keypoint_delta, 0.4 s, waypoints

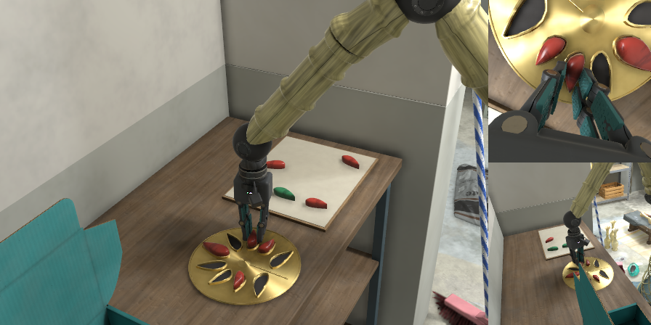R -23 862 1056, -3 100 -8, -97 -1 23, 21. Camera 896, -3 54 84, 100 6 0

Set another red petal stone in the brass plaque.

R498504491495500518513500514
